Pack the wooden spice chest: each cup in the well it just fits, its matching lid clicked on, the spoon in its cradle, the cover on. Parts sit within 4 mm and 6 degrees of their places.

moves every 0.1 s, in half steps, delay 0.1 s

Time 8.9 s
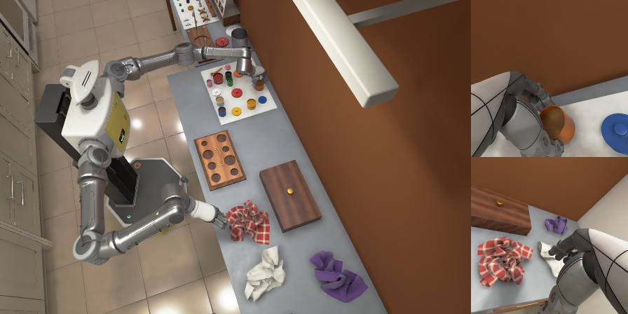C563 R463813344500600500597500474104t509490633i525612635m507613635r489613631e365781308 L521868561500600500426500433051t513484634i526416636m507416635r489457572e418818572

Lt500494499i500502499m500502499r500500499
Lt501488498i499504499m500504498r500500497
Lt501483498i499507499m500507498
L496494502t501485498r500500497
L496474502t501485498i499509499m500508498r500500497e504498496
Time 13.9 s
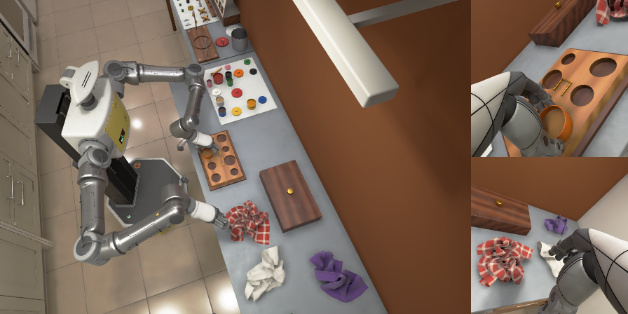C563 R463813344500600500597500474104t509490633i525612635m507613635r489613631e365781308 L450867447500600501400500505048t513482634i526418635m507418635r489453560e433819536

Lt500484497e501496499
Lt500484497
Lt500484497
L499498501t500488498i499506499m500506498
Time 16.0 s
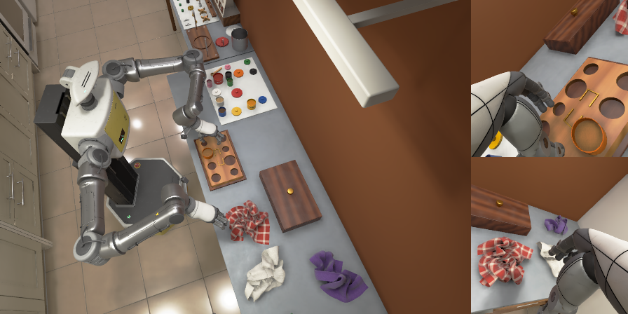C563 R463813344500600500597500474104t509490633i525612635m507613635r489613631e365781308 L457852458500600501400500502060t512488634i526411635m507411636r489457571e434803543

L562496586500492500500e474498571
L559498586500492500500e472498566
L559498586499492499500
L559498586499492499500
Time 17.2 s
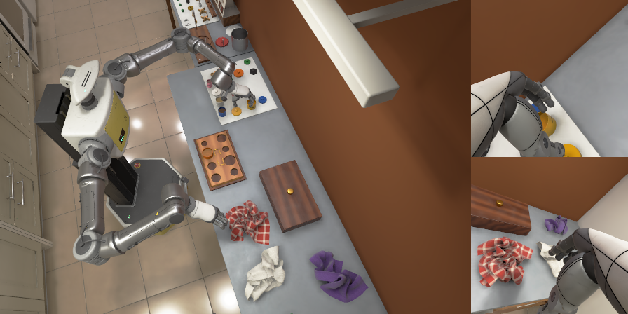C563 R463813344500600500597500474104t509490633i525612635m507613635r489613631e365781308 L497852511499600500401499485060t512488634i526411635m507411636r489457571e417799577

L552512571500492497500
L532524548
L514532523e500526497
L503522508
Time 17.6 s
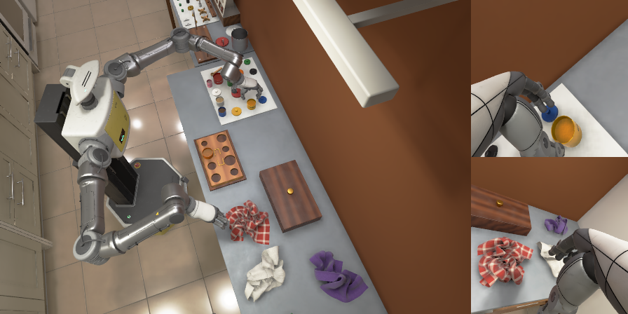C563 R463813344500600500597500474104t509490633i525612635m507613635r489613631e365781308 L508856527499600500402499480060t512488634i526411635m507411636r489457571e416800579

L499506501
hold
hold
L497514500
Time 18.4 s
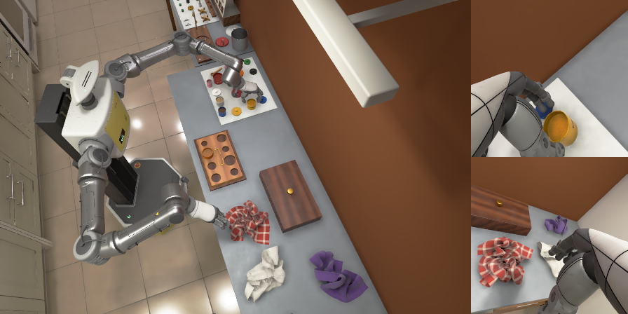C563 R463813344500600500597500474104t509490633i525612635m507613635r489613631e365781308 L509863527500600500402500480060t512488634i526411635m507411636r489457571e416805578

L497518500
L497510503
L497502503
hold
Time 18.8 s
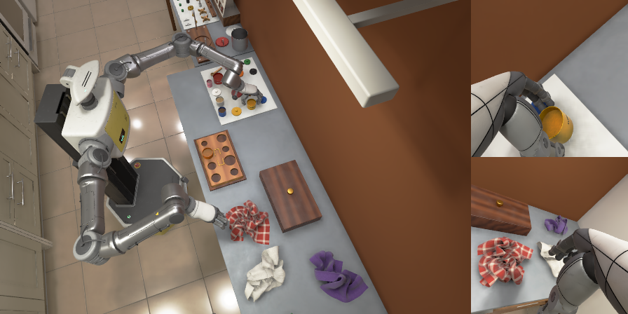C563 R463813344500600500597500474104t509490633i525612635m507613635r489613631e365781308 L508868527500600500402500480060t512488634i526411635m507411636r489457571e416807578

hold
L499498501500498500500t501496500i500504500m500504500
Lt501495500i500505500m500505500
L497498500500498500500t501495500i500505500m500505500
Lt501496500i500505500m500505500
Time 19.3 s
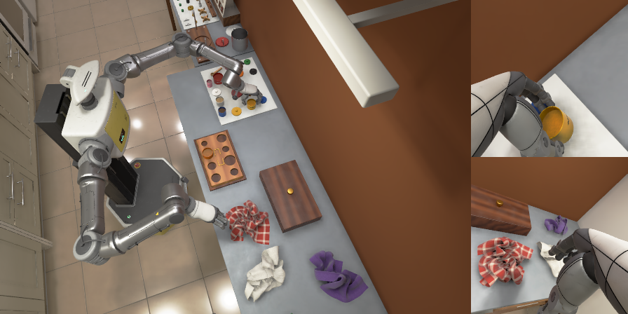C563 R463813344500600500597500474104t509490633i525612635m507613635r489613631e365781308 L509868527500600500402500479055t513485634i526414635m507414636r489457571e416807578

Lt501496500i500505500m500506500
Li500505500
Lt499500500i500501500m500501500
Lt500493500i500502500m500502499r500500499
Lt501487498i499504499m500505498r500500497
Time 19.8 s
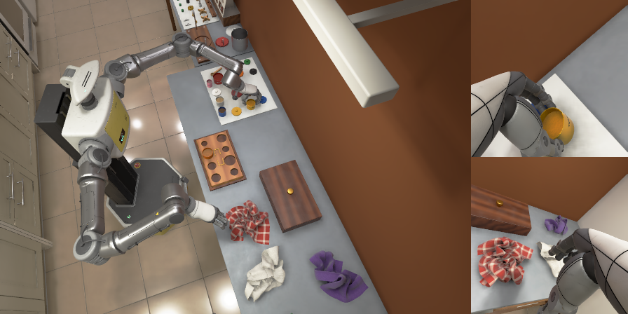C563 R463813344500600500597500474104t509490633i525612635m507613635r489613631e365781308 L508868527500600500402500478048t513483634i526419636m507419636r489457571e416807577

L499494501t501483497i499507499m500507498
L499474501t501485497r500500497
L496452499500502500500t501484497i499510498m499509497r500500497
L478438477499504499500t501484497r500500497
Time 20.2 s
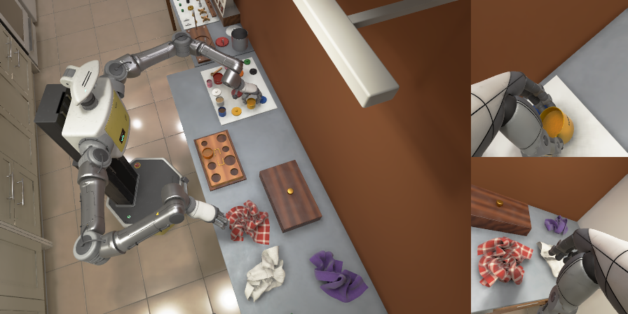C563 R464813344500600500597500474104t509490633i525612635m507613635r489613631e365781308 L509865527500600500402500479045t514480634i525419635m507419635r489457568e416806578

L459438452496506499500t501484498m500509498r500500497
L444460433494508500500t501484497r500499497
L435484420494510500500t501484497i499508499r500499497
L432496414493510502500t501483497r500499497
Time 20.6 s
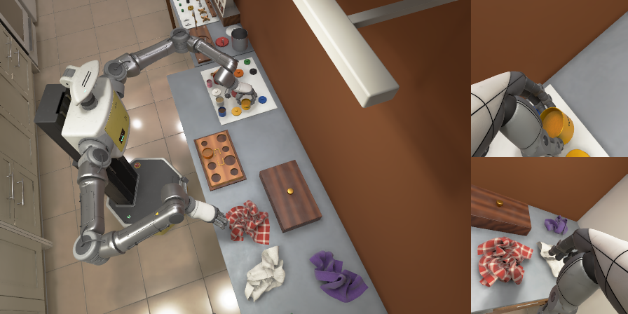C563 R463813344500600500597500474104t509490633i525612635m507613635r489613631e365781308 L499855515501600497401500484044t513481634i525420635m507420635r489456564e416801579

L434498415493510502500t501483497e511516485
L432498417494510500500t501483497r500499498
L431498416492510500500t501483497
L431498416492510500500t501483497r500498499
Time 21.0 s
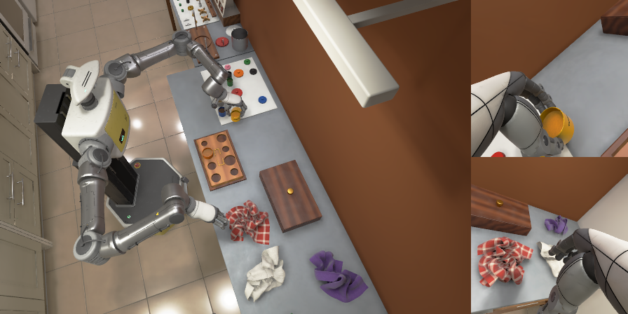C563 R463813344500600500597500474104t509490633i525612635m507613635r489613631e365781308 L485855496501600492400500491044t513480634i525420635m507420635r489455561e418803576

L432500417493512502500t501483497
L435506422494512500500t501483497
L443512429494510500500t501483497
L459524452t501483497
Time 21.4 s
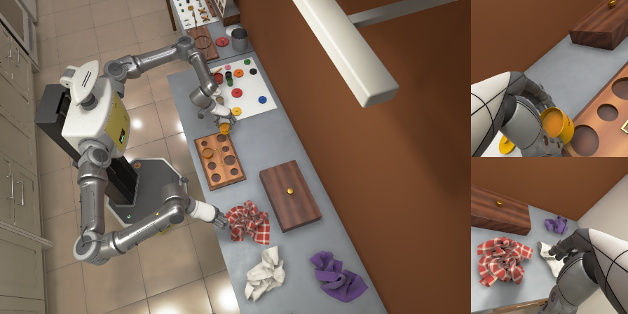C563 R463813344500600500597500474104t509490633i525612635m507613635r489613631e365781308 L471856477500599488400500499044t513480634i525420635m507420635r489453560e422805570

L479532478t501483497
L491522495t500483497
L497506500t500483497
Lt500483497
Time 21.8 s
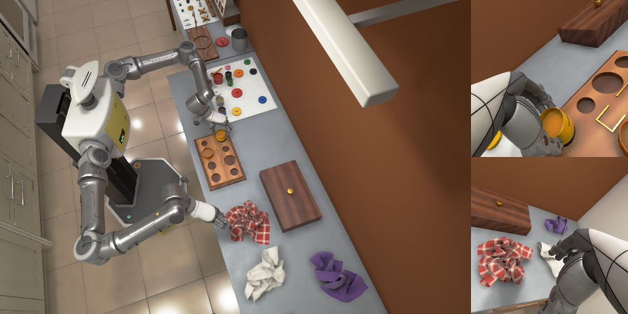C563 R464813344500600500597500474104t509490633i525612635m507613635r489613631e365781308 L467861472500599487400500500044t513480634i525420635m507420635r489453560e424809566

Lt500483497
L497498503t500483497
L499504504497502500500t500483497
L502510504496502502500t500483497
L502510504t500483497
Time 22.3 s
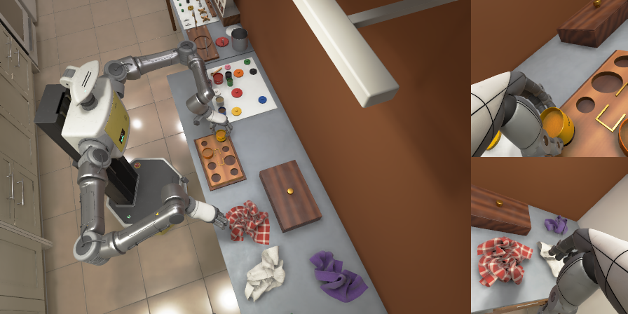C563 R463813344500600500597500474104t509490633i525612635m507613635r489613631e365781308 L467862473499599485400499501044t513480634i525420635m507420635r489453560e423810566

L499508504t500483497
L496504504t500483497
L496502504501500499500t500483497
L499504501508500500500t500483497
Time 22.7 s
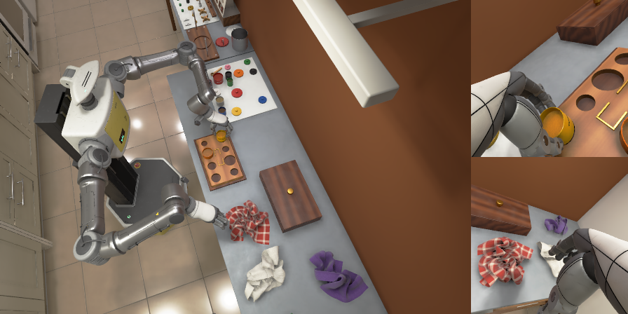C563 R463813344500600500597500474104t509490633i525612635m507613635r489613631e365781308 L468864473499599485400499501044t513480634i525420635m507420635r489453560e423811567

L498508496516500501500t500483497
L497512492518500501500t500483497
L497510492517500499500t500483497
L498508496t500483497
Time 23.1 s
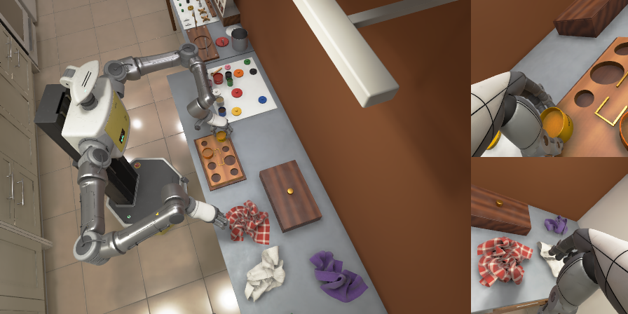C563 R463813344500600500597500474104t509490633i525612635m507613635r489613631e365781308 L468866472498600496400499501044t514480634i525420635m507420635r489453560e426810562

L497504500503500500500t500483497
L497500503t500483497i500508499
Lt500483497
Lt500483497
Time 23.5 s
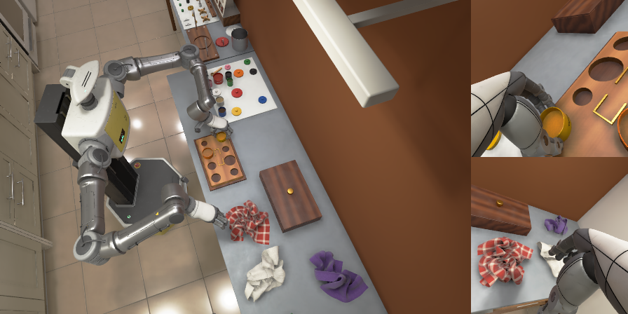C563 R463813344500600500597500474104t509490633i525612635m507613635r489613631e365781308 L468867472499600499400499501044t514480634i526420635m507420635r489453560e427810559

Lt500483497
Lt500487498i499506499m499506499
L499500501500498500500t500496500i500502500m500502500
Lt500501500i500499500m500499500
L497498503500498500500
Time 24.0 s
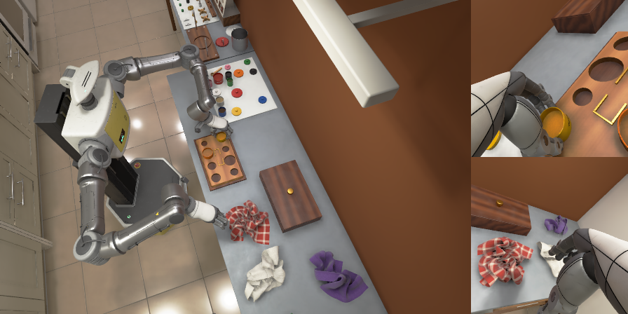C563 R463813344500600500597500474104t509490633i525612635m507613635r489613631e365781308 L468867472499600499400499500045t513481634i526420636m507420636r489453560e427810559

Li500499500m500499500
Lt500501500i500499500m500499500
Lt500503500i500497500m500497500
Lt499505500i500495500m500495500r500501503
Lt500503500r500501506
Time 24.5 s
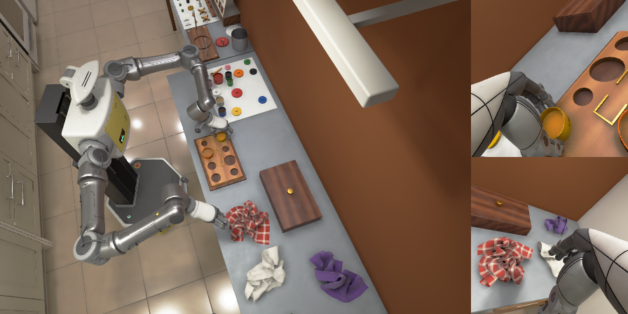C563 R463813344500600500597500474104t509490633i525612635m507613635r489613631e365781308 L468867472498600499400498500050t513483634i526418636m507418636r489453560e427810559

Lt500501500i499497500
L499496501t500499500r500501506
L499476501500502500500r500502505e501494499
L499454504r500502504e502482504
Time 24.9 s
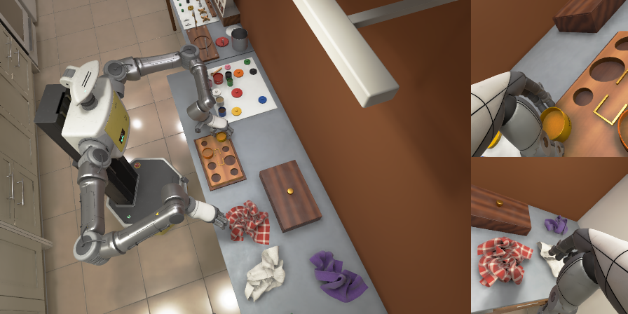C563 R463813344500600500597500474104t509490633i525612635m507613635r489613631e365781308 L468867472498600499400498500057t513486634i526413636m507413636r489455567e427810559

L497436521e497466519
L494432546500498500500r500500501e486464536
L494450573500492500500r500500501e473468557
L493478594500490500500e459478568
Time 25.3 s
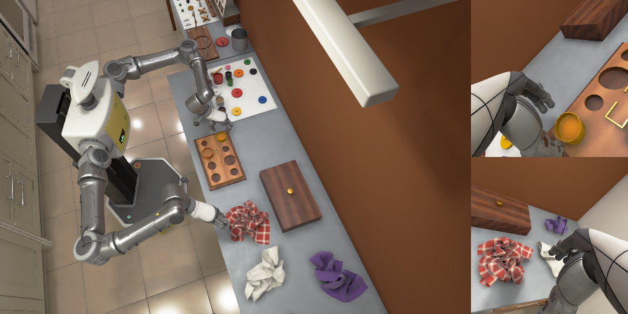C563 R463813344500600500597500474104t509490633i525612635m507613635r489613631e365781308 L467855477499600499400499500056t513485634i525413636m507413636r489456571e426804564

L492492604500490500500e449484578
L491498605500488500500e444486573
L491500602501488499500e440490572
L492498601501490499500
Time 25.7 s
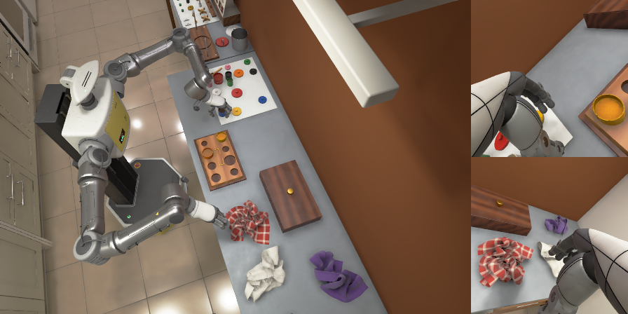C563 R463813344500600500597500474104t509490633i525612635m507613635r489613631e365782308 L466852498499600499400499492056t513485634i525413636m507413636r489457571e415799581

L492498604501490501500
L491500602501490501500
L492508595500490500500
L493516585500490500500
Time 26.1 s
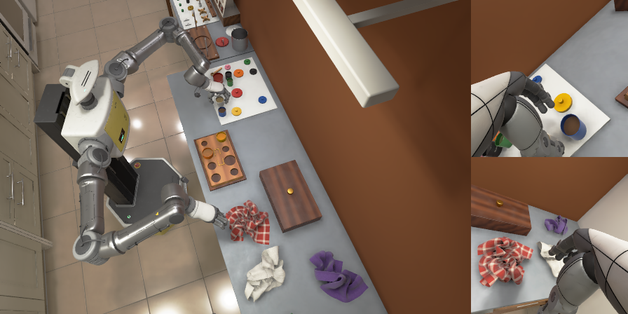C563 R463813344500600500597500474104t509490633i525612635m507613635r489613631e365781308 L464852520500600500401500484056t513485634i525413636m507413636r489457571e399795595

L494524557
L497530527
L499522507
L499506501
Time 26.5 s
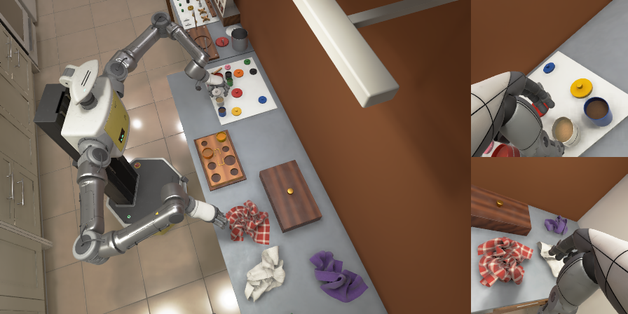C563 R463813344500600500597500474104t509490633i525612635m507613635r489613631e365781308 L463857533500600499402499480056t513485634i525413636m507413636r489456571e390794601

hold
hold
L497514500
L499530499
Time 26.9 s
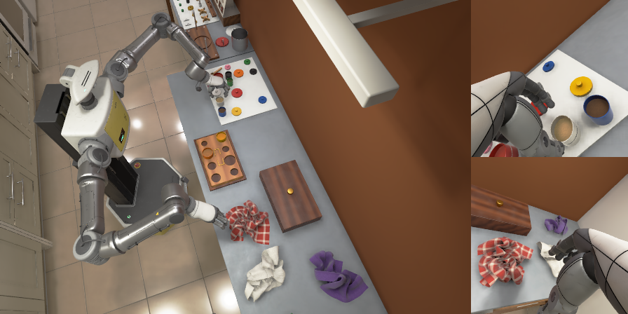C563 R463813344500600500597500474104t509490633i525612635m507613635r489613631e365781308 L463858533500600500402500480056t513485634i525413636m507413636r489456571e390795601

L499536499
L500534500
L497528500
L496518502501498499500
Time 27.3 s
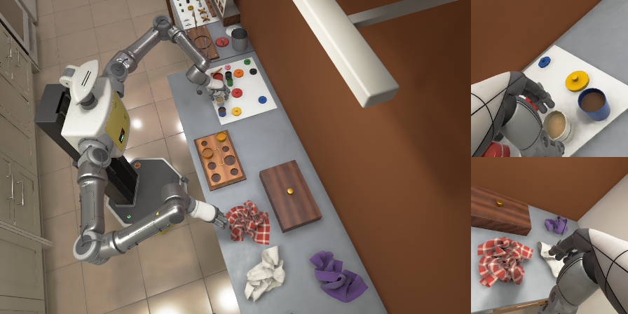C563 R463813344500600500597500474104t509490633i525612635m507613635r489613631e365781308 L463866533499600500402499480056t513485634i525413636m507413636r489456571e391799600

L497508500
L499502501
hold
hold
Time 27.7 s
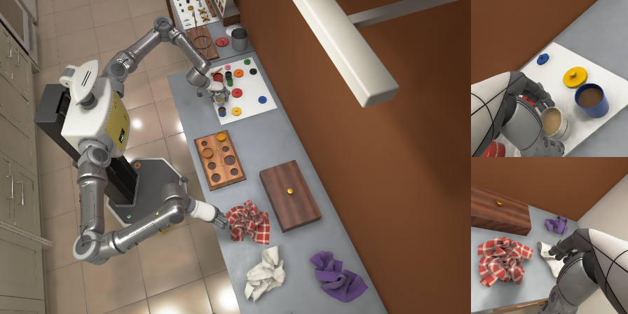C563 R463813344500600500597500474104t509490633i525612635m507613635r489613631e365781308 L463868533500600500402500479056t513485634i525413636m507413636r489456571e391800600

Lt500498500i500502500m500502500
L497498500500498500500t501495500i500505500m500506500
hold
Lt501495500i500505500m500506500
Lt501496500i500506500m500506500
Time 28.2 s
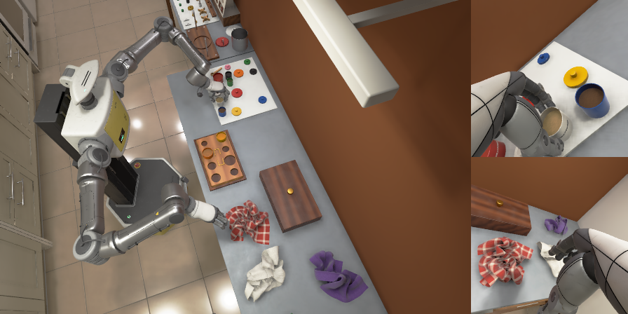C563 R463813344500600500597500474104t509490633i525612635m507613635r489613631e365781308 L463868533500600500402500478047t513481634i525417636m507419636r489456571e391800600

Lt501496500i500506500m500506500
Lt500501500i500506500m500501500
Lt500496499i500502499m500502499
Lt501489498i500503499m499505498r500500498
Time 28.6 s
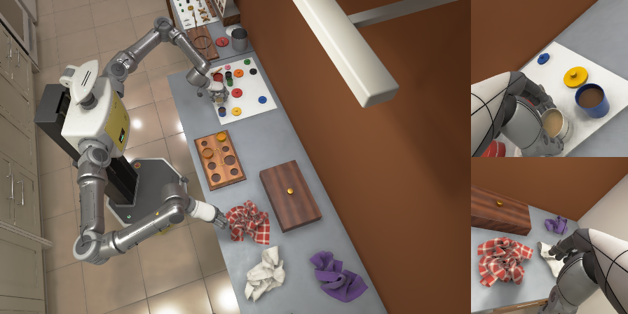C563 R463813344500600500597500474104t509490633i525612635m507613635r489613631e365781308 L463868533500600500402500478043t513481634i526422636m507422636r489456571e391800600

L499494501t502482497i499505499m499508498r500500497
L499476501t501483497i499507499m500508498r500500497
L497452497500502500500t501483497i499508498m500509497r500500497
L498432479499504499500t501484497i499509498r500500497
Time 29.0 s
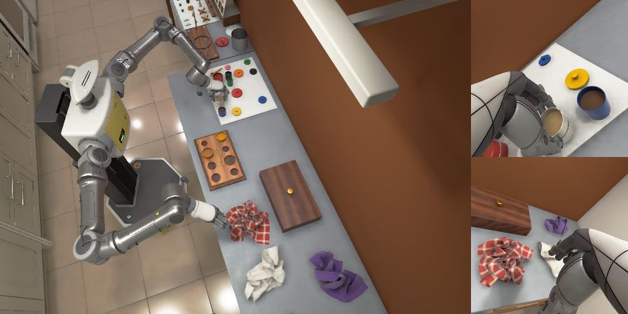C563 R463813344500600500597500474104t509490633i525612635m507613635r489613631e365781308 L463865533500600500402500478040t514478634i526422636m507422636r489456568e391799600

L496426456t501484497r500500497
L498448428497504500500t501483497r500499497
L498476407496506502500t501483497r500499497
L496492397497508500500t501483497r500499497
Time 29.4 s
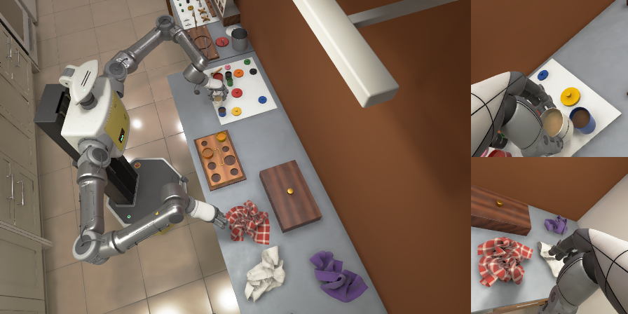C563 R463813344500600500597500474104t509490633i525612635m507613635r489613631e365781308 L463853521500600498402500481040t514479634i526422635m507423635r489456565e397795597

L495496395497508500500t501483497r500499497
L495498395497508500500t501483497
L495498398496506499500t501483497r500499498
L495498398496506499500t501483497r500499499
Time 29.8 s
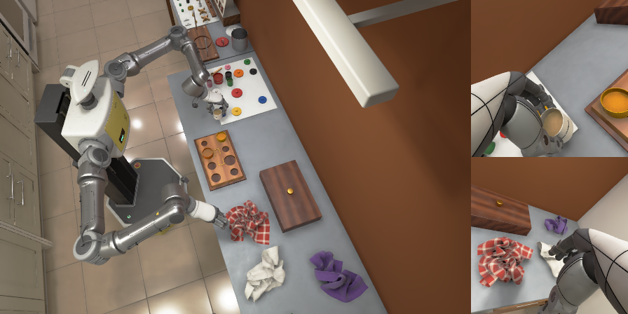C563 R463813344500600500597500474104t509490633i525612635m507613635r489613631e365781308 L463852497500600496401500487040t514479634i526422635m507423635r489455561e412800583

L495498398496508499500t501483497
L495498398496508499500t501483497
L495498398496506499500t501483497
L495498395496506499500t501483497m500508498
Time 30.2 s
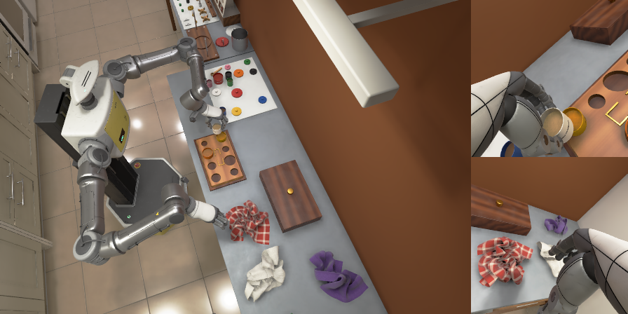C563 R463813344500600500597500474104t509490633i525612635m507613635r489613631e365781308 L463852477500600494400500491040t514479634i526422635m507423635r489454560e425803565

L495498398496506499500t501483497
L495496398496508499500t501483497
L495498398494508500500t500483497e524516408
L495498398493506499500t500483497e518516409
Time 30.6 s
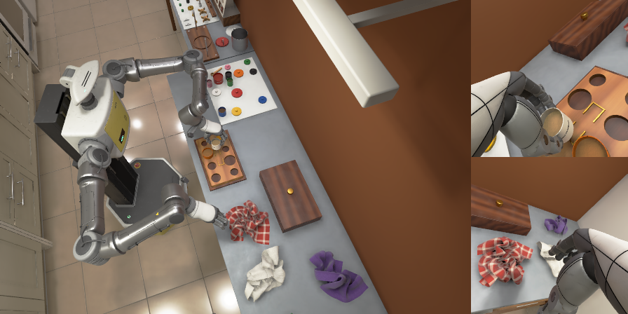C563 R463813344500600500597500474104t509490633i525612635m507613635r489613631e365781308 L462852451500600491400499497040t514479634i526422635m507423635r489454560e434805545

L495498398494506497500t500483497e514510407
L495496398494508497500t500483497e510504409
L495500401496508499500t500483497e504508409
L496512412496506499500t500483497
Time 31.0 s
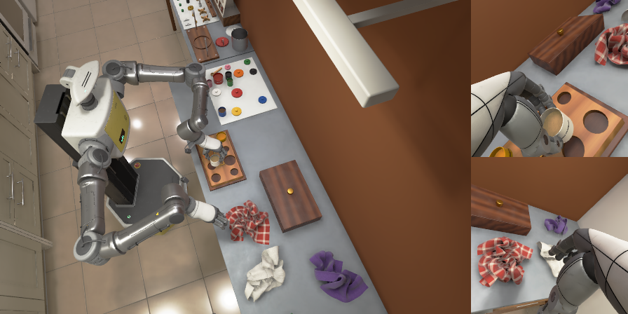C563 R463813344500600500597500474104t509490633i525612635m507613635r489613631e365781308 L462852428499599488400499502040t514479634i526422635m507423635r489454560e437807525

L497526429496504499500t500483497
L498538460t500483497
L499538486t500483497
L499524499t500483497
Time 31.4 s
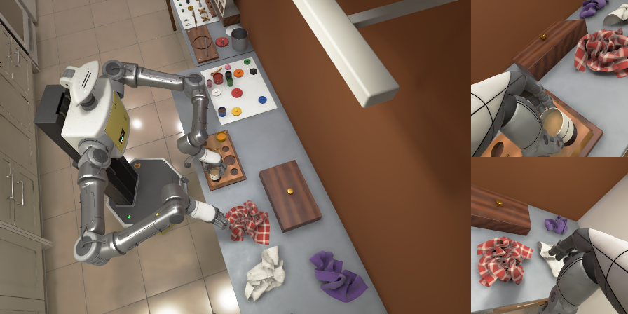C563 R463813344500600500597500474104t509490633i525612635m507613635r489613631e365781308 L462858415499599487400499505040t514479634i526422635m507423635r489454560e437809511

Lt500483497
L497498503499500499500t500483497
Lt500483497
Lt500483497
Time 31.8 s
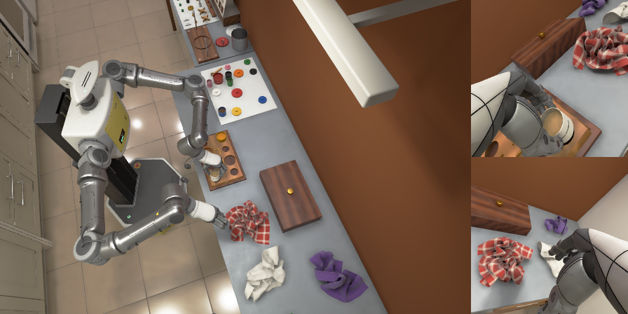C563 R463813344500600500597500474104t509490633i525612635m507613635r489613631e365781308 L462861414499599486400500505040t514479634i526422635m507423635r489454560e436811510

L500504506t500483497
L502510507t500483497
L500510506t500483497
L499508504t500483497
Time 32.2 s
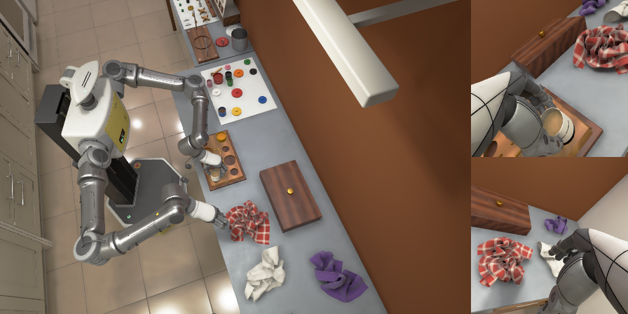C563 R463813344500600500597500474104t509490633i525612635m507613635r489613631e365781308 L462863415499599486400500505040t514479634i526422635m507423635r489454560e436812511

L499504504t500483497
L497502506501500501500t500483497
L496504502508500500500t500483497
L497506494515500498500t500483497
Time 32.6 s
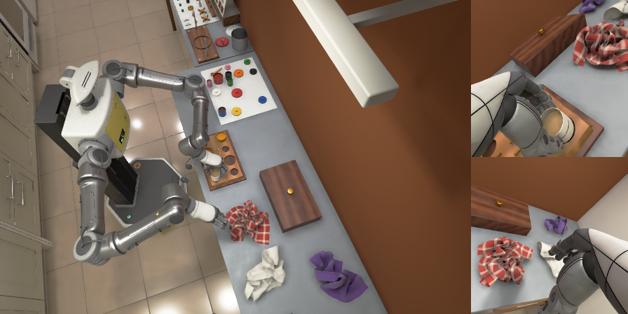C563 R463813344500600500597500474104t509490633i525612635m507613635r489613631e365781308 L462864415499599488400500505040t514479634i526422635m507422636r489454560e436813512

L497510492517500499500t500484497
L498510493517500499500t500483497
L498506496t500483497
L497502500503500500500t500483497
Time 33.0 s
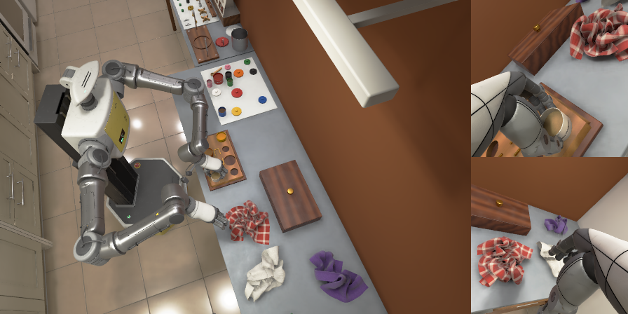C563 R463813344500600500597500474104t509490633i525612635m507613635r489613631e365781308 L462867414500600500400500505040t514479634i526422635m507423636r489454560e436810504

Lt500483497
Lt500483497
Lt500483497
L499498501t500483497
Lt500487497i499506499m500506498
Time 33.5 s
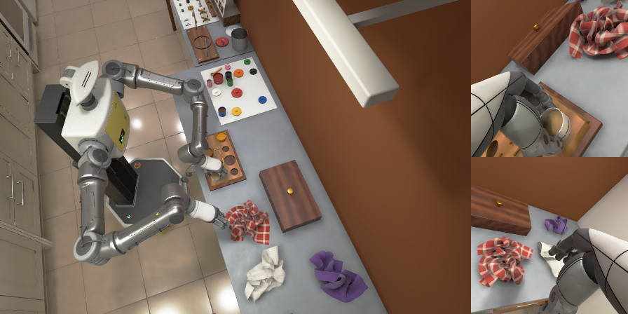C563 R463813344500600500597500474104t509490633i525612635m507613635r489613631e365781308 L462867414499600500400499505040t514479634i526422635m507423636r489454560e436810503

Lt500496500i500502500m500502500
L497498503500498500500t500501500i500499500m500499500
hold
Li500499500m500499500
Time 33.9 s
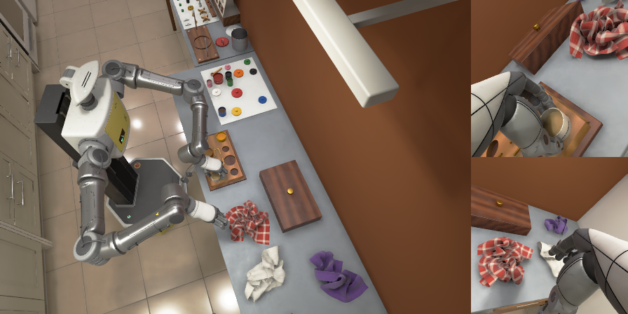C563 R463813344500600500597500474104t509490633i525612635m507613635r489613631e365781308 L462867414499600500400499504043t513480634i526421636m507421636r489454560e436810503

Lt500501500i500499500m500499500
Lt500503500i500497500m500497500
Lt499505500i500495500m500494500r500501503
Lt500503500r500502506
Lt500501500r500503507
L499494501t500499500r500502507
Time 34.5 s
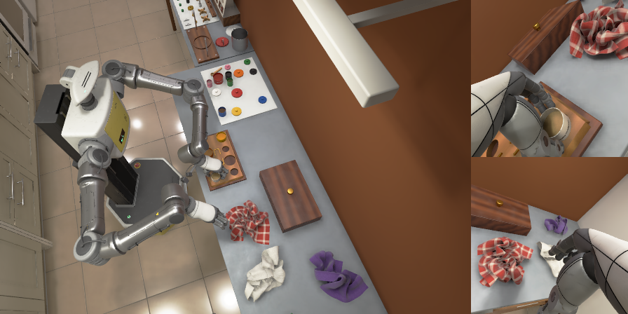C563 R463813344500600500597500474104t509490633i525612635m507613635r489613631e365781308 L462867414499600500400499504053t513485634i526416635m507415636r489455565e436810503

L499474501500502500500e500498497
L499450507r500500503
L499434528m500501500
L500430551499498499500
